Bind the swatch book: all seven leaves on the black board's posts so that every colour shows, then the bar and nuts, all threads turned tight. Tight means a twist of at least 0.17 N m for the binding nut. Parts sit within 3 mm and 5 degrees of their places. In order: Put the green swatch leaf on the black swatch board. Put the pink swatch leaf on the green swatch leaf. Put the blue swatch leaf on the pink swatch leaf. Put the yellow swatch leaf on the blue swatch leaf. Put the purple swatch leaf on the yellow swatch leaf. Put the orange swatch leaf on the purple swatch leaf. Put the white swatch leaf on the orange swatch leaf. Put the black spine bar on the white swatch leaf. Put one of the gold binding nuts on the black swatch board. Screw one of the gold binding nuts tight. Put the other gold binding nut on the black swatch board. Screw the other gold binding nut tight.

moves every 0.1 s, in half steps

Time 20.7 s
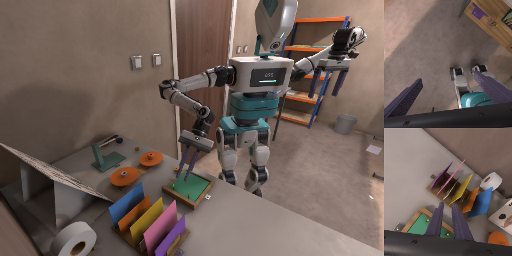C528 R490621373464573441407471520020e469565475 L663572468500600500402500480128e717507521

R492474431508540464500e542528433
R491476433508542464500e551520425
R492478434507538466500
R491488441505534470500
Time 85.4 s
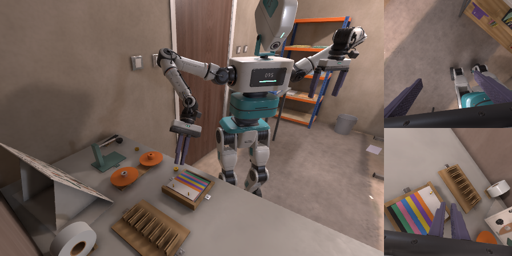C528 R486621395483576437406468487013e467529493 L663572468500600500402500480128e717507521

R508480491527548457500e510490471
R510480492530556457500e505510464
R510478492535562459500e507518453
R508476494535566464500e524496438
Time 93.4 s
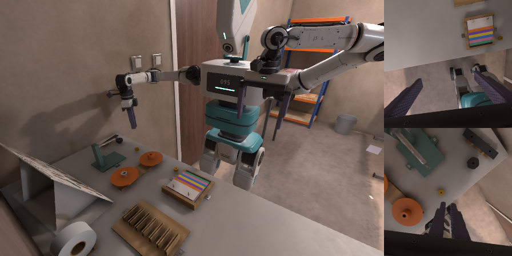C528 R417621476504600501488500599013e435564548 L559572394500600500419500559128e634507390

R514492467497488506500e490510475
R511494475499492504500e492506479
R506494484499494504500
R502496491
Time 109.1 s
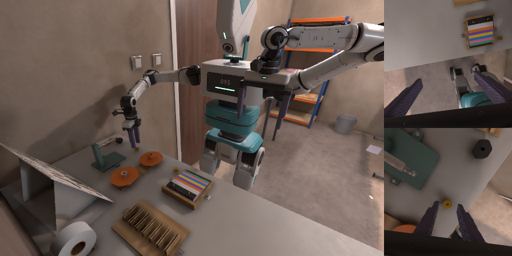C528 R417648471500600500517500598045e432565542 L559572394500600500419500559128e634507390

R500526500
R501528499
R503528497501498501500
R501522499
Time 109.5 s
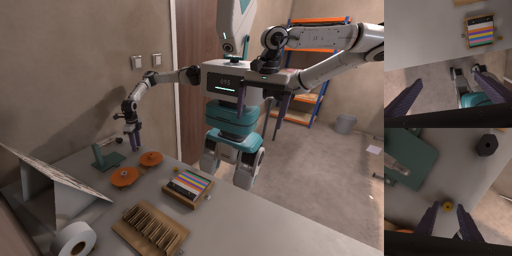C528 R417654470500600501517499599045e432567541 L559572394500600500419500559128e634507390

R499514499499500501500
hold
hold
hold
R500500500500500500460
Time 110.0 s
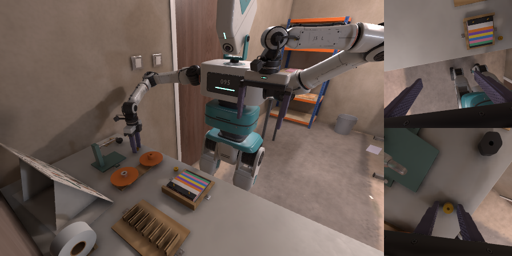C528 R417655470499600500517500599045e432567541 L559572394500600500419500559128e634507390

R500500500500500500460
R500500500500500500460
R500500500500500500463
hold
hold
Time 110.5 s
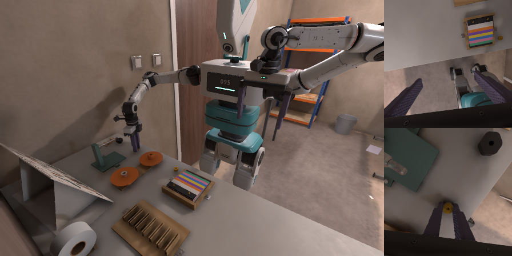C528 R417655470499600500517500599023e432567541 L559572394500600500419500559128e634507390

R500496500
R500490500
R503478497500498500500
R507466493500494500500
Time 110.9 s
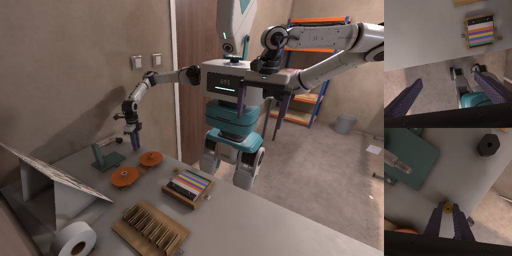C528 R417652470499600500516500599023e432566541 L559572394500600500419500559128e634507390

R517456478500482500500
R532452459501468499500
R546452437501452499500e485508451
R560456422500440500500e482510433
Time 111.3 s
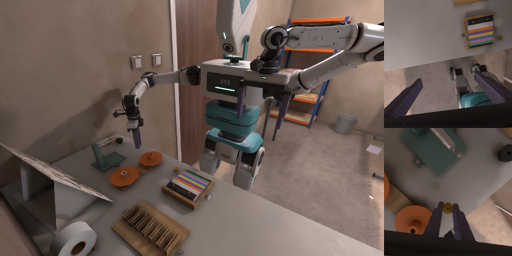C528 R425642459500600500487500599023e430567536 L559572394500600500419500559128e634507390

R569460411500434500500e483514417
R572466408501432499500e487516407
R573474407501432499500e492514401
R574480408500432500500
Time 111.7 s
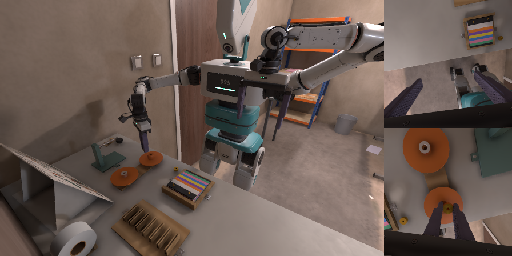C528 R441635439500600501440499580023e427570516 L559572394500600500419500559128e634507390

R576486407499432499500
R576490407499432499500
R576494407497432500500
R576496407497432500500
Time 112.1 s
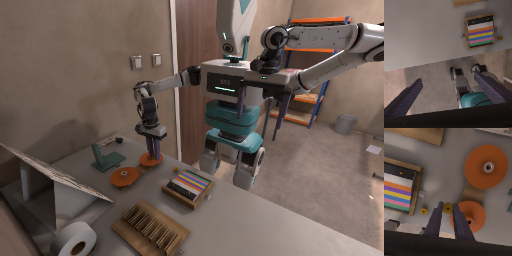C528 R457633419500600500408500539023e431572492 L559572394500600500419500559128e634507391

R577498405499434499500
R577498405499438499500
R572498411497448500500
R562500422497462500500
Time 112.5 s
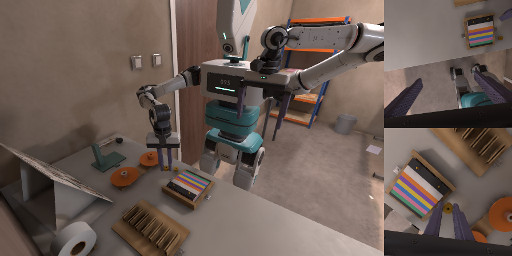C528 R474633399500600501400500497023e442572469 L559572394500600500419500559128e634507391

R549502439497478500500
R532500459
R517500478499498499500
hold
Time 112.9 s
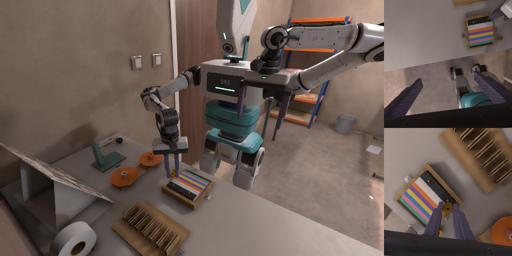C528 R480633391500600500401500489023e449571460 L559572394500600500419500559128e634507390

hold
hold
hold
R500508500e501494496
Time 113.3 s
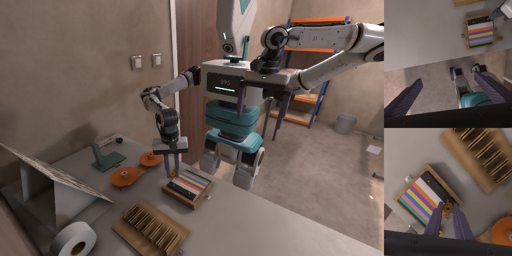C528 R480633391501600500401501490023e449571460 L559572394500600500419500559128e634507390

R500518500501500501500
R500528500
R501536499499500501500
R501532499
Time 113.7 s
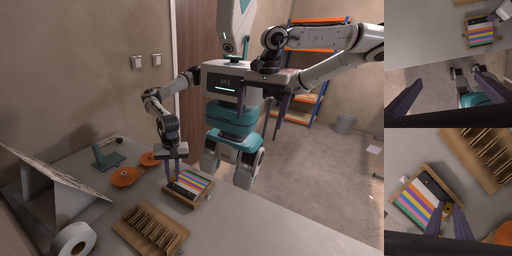C528 R480640391499600500401499490023e450573460 L559572394500600500419500559128e634507390

R500526500
R500520500
R500514500
R500510500
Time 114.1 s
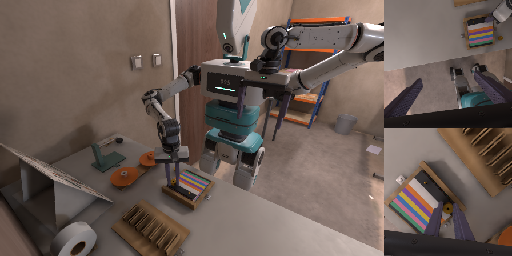C528 R480643391500600500401499490023e450575460 L559572394500600500419500559128e634507390

R500510500
R499508499
R500506500
hold
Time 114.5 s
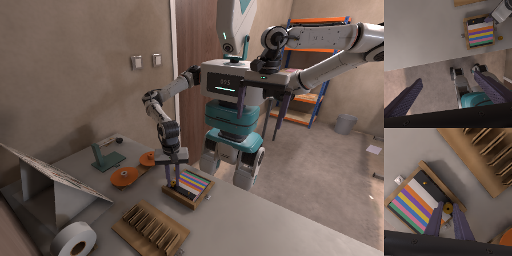C528 R480645391500600500401500490023e450576460 L559572394500600500419500559128e634507390

hold
R500502500501530501500
R500502500500564500500
R500502500500588500500
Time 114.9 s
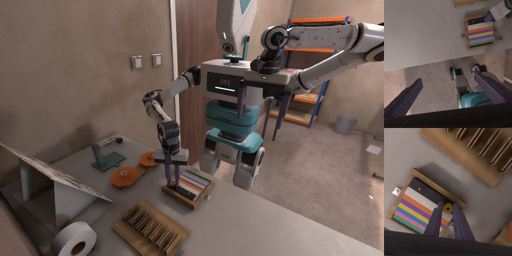C528 R480645391500600500402500521023e451577460 L559572394500600500419500559128e634507390

R500502500499602501500
R500502500499610501500
R500502500500612500500
R499502501500612500500e504512501
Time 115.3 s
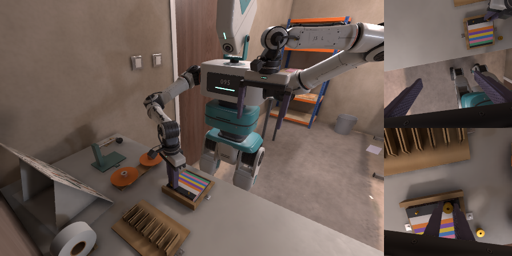C528 R480645391500600500448500586023e452580461 L559572394500600500419500559128e634507390

R499502501499612501500
R499502501500612500500
R500502500500612500500
R500502500500612500500
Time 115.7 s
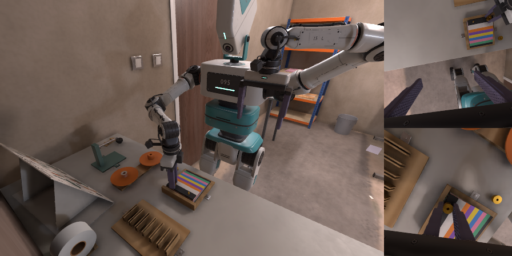C528 R480645391500600500530500595023e453583461 L559572394500600500419500559128e634507390

R500502500499610501500
R500502500499610501500e506514503
R500502500499612501500
R500502500500612500500
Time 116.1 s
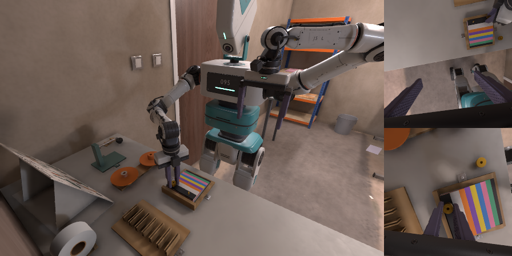C528 R480645391499600501591500542023e455587461 L559572394500600500419500559128e634507390

R500502500497610500500
R500502500499610501500
R501502501500612500500
R501502501500612500500
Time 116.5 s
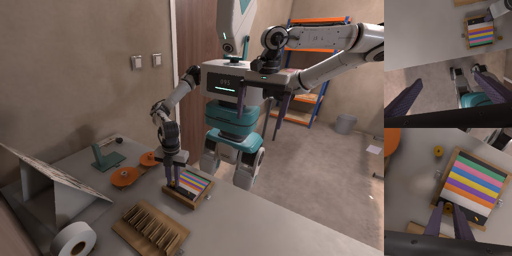C528 R480645391500600500592501460023e458592462 L559572394500600500419500559128e634507390

R500502500499610501500e516518501
R500502500499610501500
R501502499499612501500e516518501
R501502499500612500500e508508500
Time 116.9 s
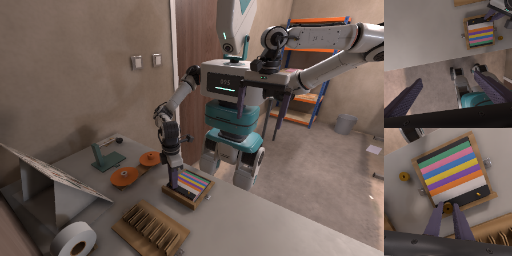C528 R480645391499600500532501405023e462596462 L559572394500600500419500559128e634507390

R501502499499610501500e506506500
R501502499499610501500e503504500
R501502499497608500500
R501502499497594500500
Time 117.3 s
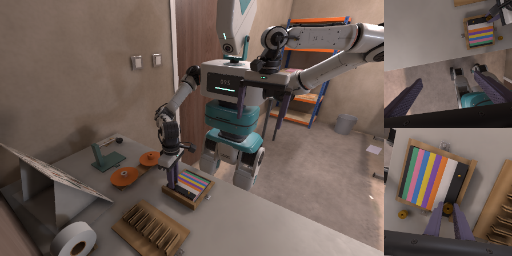C528 R480645391499600500453500412023e463597462 L559572394500600500419500559128e634507390

R501502499499576499510
R500502500499544499509
hold
R500502500500502500500
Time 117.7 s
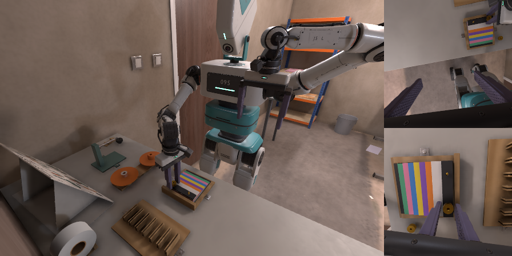C528 R480645391500600500431500428033e466600462 L559572394500600500419500559128e634507390

R499500499500494500500
R500498497500468500500e487486499
R500496500500436500500
R500496500500408500500
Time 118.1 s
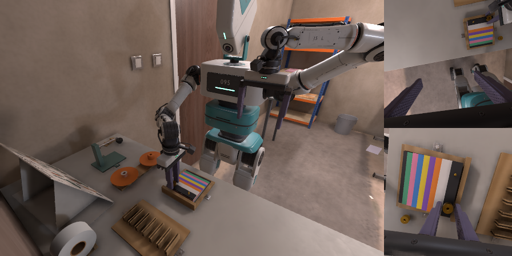C528 R480645391499600500459500409032e464597462 L559572394500600500419500559128e634507390

R500500500500392500500
R499500499500386500500
R500500500501384499500
R500498500501384499500e477472498
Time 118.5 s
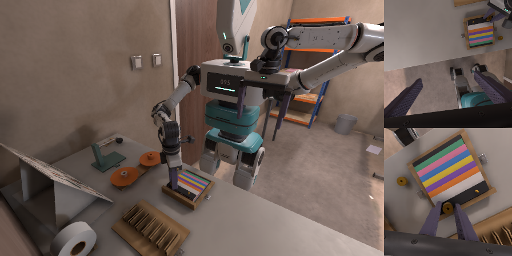C528 R480645391499600500542500409032e460593462 L559572394500600500419500559128e634507390

R500500500501382499500
R499500501501382499500
R500500500500384500500
R500498500500384500500
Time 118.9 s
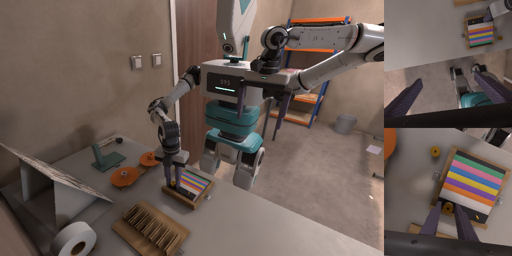C528 R480645391499600500597500475032e456588462 L559572394500600500419500559128e634507390

R500500500503384500500
R499500499500384500500
R500500500500382500500e487476499
R500500500500382500500
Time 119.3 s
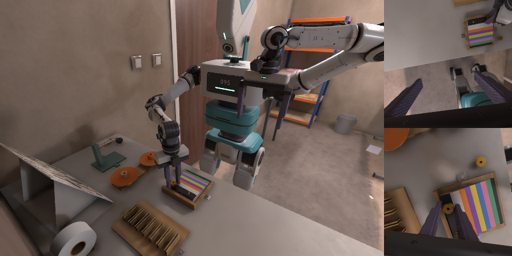C528 R480645391499600500580501559032e453584461 L559572394500600500419500559128e634507390

R500500500501384499500
R500500500501384499500
R500500500500384500500
R500500500500384500500
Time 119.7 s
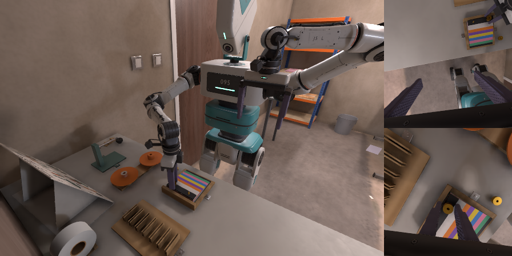C528 R480645391500600500506500600032e452580461 L559572394500600500419500559128e634507390

R500498500500382500500
R500500500500382500500e494482497
R500500500500384500500
R500500500500384500500
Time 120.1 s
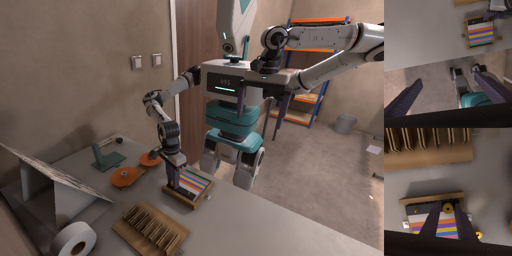C528 R480645391499600500427499568032e451577460 L559572394500600500419500559128e634507390

R500500500500386500500
R500498500500400500500
R500500500501420499468
R500500500501454499500
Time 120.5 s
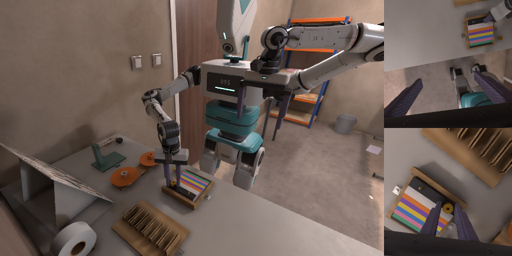C528 R480645391500600500400500507032e450575460 L559572394500600500419500559128e634507390

hold
hold
hold
hold
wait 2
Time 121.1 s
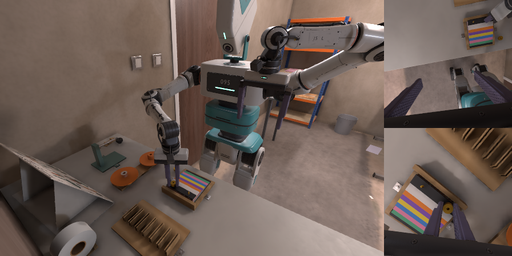C528 R480645391500600500400500504024e450575460 L559572394500600500419500559128e634507390

R500500500499532501500e500496497
R500500500499566501500
R500500500500592500500
R500500500500608500500
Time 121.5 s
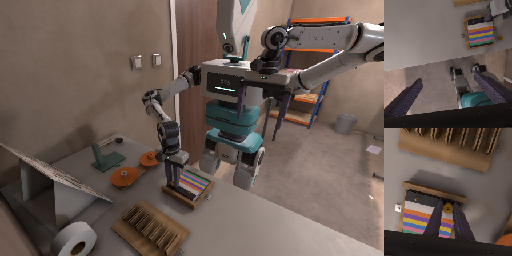C528 R480645391500600500416500555024e450575460 L559572394500600500419500559128e634507390

R500500500499616501500
R500500500499616501500
R500500500500616500500e504508498
R500500500500618500500
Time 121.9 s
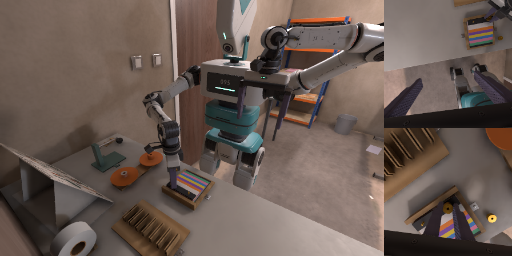C528 R480645391499600500489500599024e451578461 L559572394500600500419500559128e634507390

R500500500500618500500
R500500500500616500500
R500500500499616501500
R500500500499618501500
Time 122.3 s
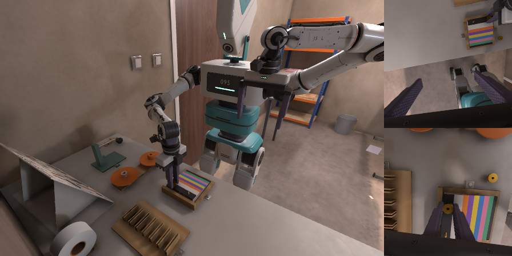C528 R480645391499600500570500572024e453582461 L559572394500600500419500559128e634507390

R500500500499618501500e507514501
R501500499499616501500
R501500499499616501500
R500500500499618501500
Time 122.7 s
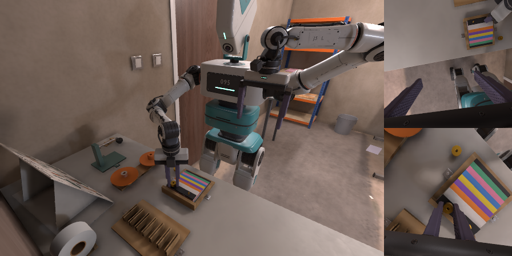C528 R480645391500600501600500492024e455586461 L559572394500600500419500559128e634507390

R500500500499618501500
R500500500499616501500e509516502
R500500500499616501500
R500500500499616501500
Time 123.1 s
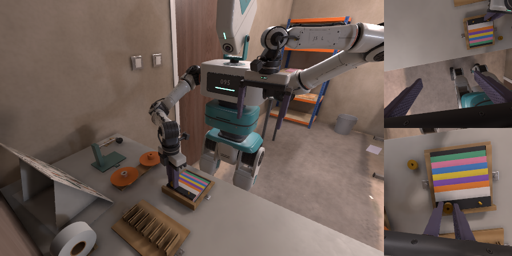C528 R480645391500600500557500418024e457590462 L559572394500600500419500559128e634507390

R500500500499618501500
R500500500499618501500
R500500500500616500500
R500500500500614500500e518520500
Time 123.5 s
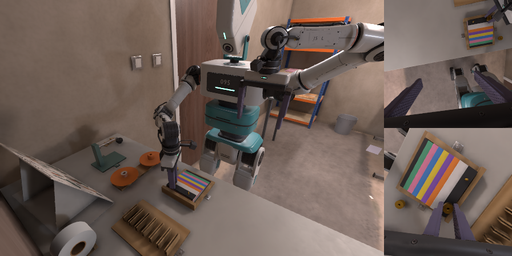C528 R480645391500600501473500404024e462596462 L559572394500600500419500559128e634507390

R500500500499600501500
R500500500499580501510
R500500500499546501508
hold
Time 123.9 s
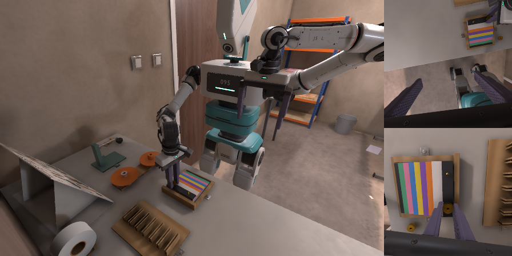C528 R480645391499600501431500428024e465599461 L559572394500600500419500559128e634507390

hold
hold
hold
R500500500500494500500
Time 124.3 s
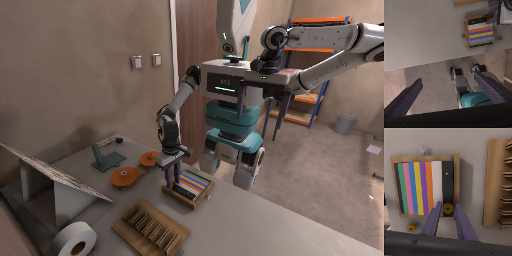C528 R480645391499600500431500427032e465599462 L559572394500600500419500559128e634507390

R500500500500468500500
R500500500500438500500
R500500500501410499500e477478501
R500500500501392499500
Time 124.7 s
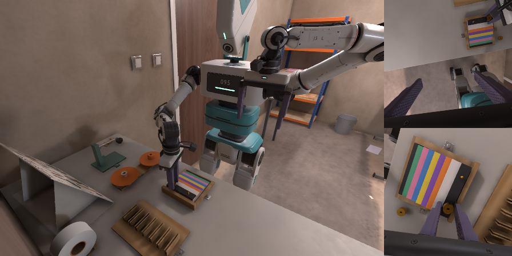C528 R480645391499600500478500403032e462596462 L559572394500600500419500559128e634507390

R499500499501384499500
R500500500501382499500
R500500500501384499500
R500500500500384500500e480474498
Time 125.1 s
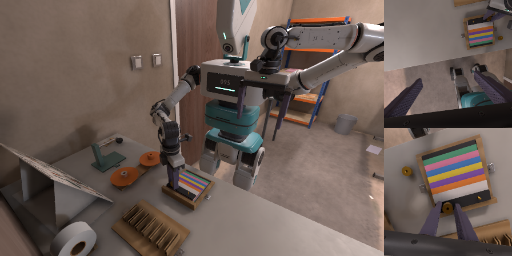C528 R480645391499600500561501421032e458591462 L559572394500600500419500559128e634507390

R500500500500384500500
R500498500501382499500
R500500500501382499500
R499500501500384500500
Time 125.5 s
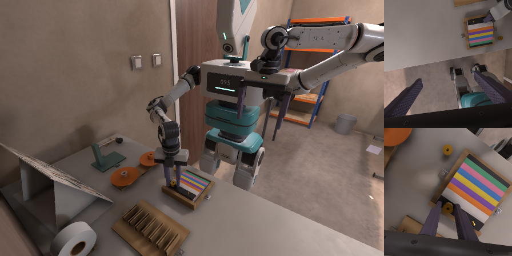C528 R480645391500600500600500497032e455587461 L559572394500600500419500559128e634507390

R500500500500384500500
R500500500503384500500
R500500500503384500500e490476499
R501500499500382500500
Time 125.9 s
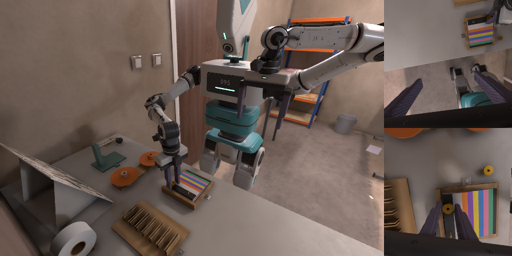C528 R480645391499600501566500575032e453582461 L559572394500600500419500559128e634507390

R500498500500382500500
R500500500501384499500
R500500500501384499500
R500500500500384500500
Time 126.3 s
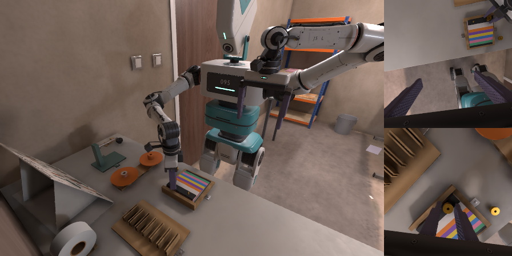C528 R480645391499600501484499599032e452579460 L559572394500600500419500559128e634507390

R500498500500382500500
R500500500500382500500e493480499
R500500500501384499500
R500500500501386499500
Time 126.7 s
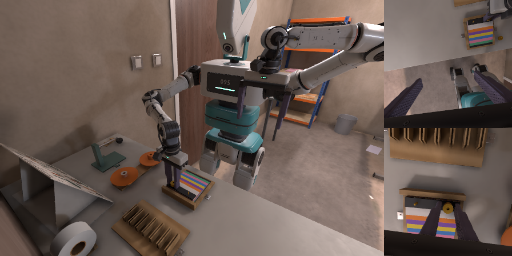C528 R480645391499600500414499550032e451575460 L559572394500600500419500559128e634507390

R500500500501400499500
R500500500500422500468
R500500500500456500500
R500500500500484500500
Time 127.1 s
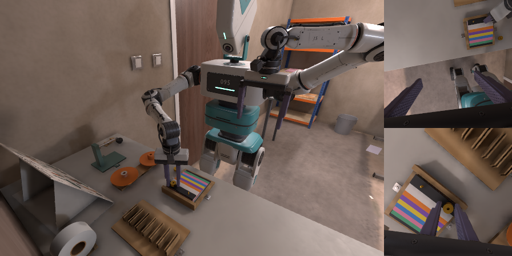C528 R480645391499600500400499504032e450574460 L559572394500600500419500559128e634507390

hold
hold
hold
hold
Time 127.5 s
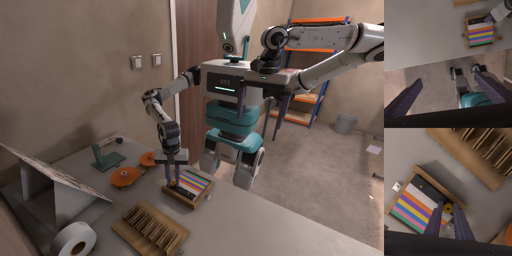C528 R480645391499600500400499504024e450574460 L559572394500600500419500559128e634507390

hold
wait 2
R500500500500532500500
R500500500500566500500
R500500500500592500500e500504503
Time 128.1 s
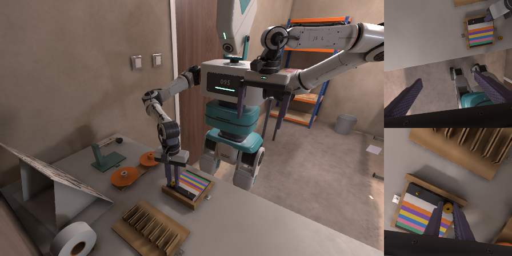C528 R480645391499600501407499536024e451575460 L559572394500600500419500559128e634507390

R500500500497608500500
R500500500499616501500
R500500500500618500500
R500500500500616500500
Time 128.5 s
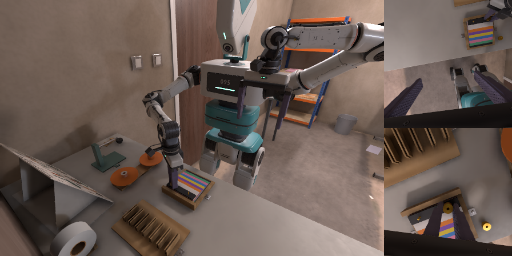C528 R480645391499600500468499595024e451577460 L559572394500600500419500559128e634507390

R500500500499616501500
R500500500499618501500e503510503
R500500500499618501500
R500500500497616500500
